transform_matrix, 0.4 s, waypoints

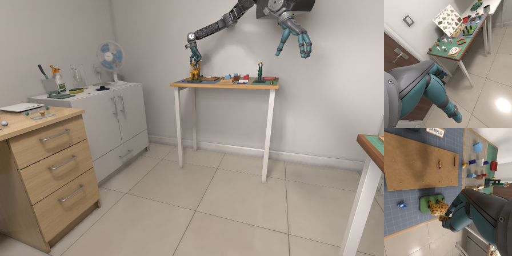R 367 -538 964, 56 43 -71, -82 16 -55, 4, tips 16 33 124, 16 58 126, 7 45 63, -10 43 56. L 272 409 1039, 7 -4 -100, 27 -96 6, 96, tips 15 12 123, 21 -106 124, 4 -106 125, -13 -107 122. Base. Camera 970 1143 1063, -30 -89 -34, -94 34 -3
right matrix: 0.122 -0.817 0.563 0.367 -0.887 0.165 0.431 -0.538 -0.445 -0.552 -0.705 0.964; gripper: 0.004; thumb: 0.016 0.033 0.124; index: 0.016 0.058 0.126; middle: 0.007 0.045 0.063; ring: -0.010 0.043 0.056
left matrix: 0.960 0.272 0.074 0.272 0.275 -0.961 -0.040 0.409 0.060 0.059 -0.996 1.039; gripper: 0.096; thumb: 0.015 0.012 0.123; index: 0.021 -0.106 0.124; middle: 0.004 -0.106 0.125; ring: -0.013 -0.107 0.122
base: 0.000 0.000 0.000

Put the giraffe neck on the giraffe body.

right matrix: 0.002 -0.942 0.337 0.347 -0.748 0.222 0.625 -0.518 -0.663 -0.253 -0.704 0.963; gripper: 0.000; thumb: 0.017 0.038 0.123; index: 0.016 0.053 0.124; middle: 0.007 0.045 0.065; ring: -0.010 0.042 0.058
left matrix: 0.960 0.272 0.073 0.272 0.275 -0.961 -0.040 0.409 0.060 0.059 -0.996 1.039
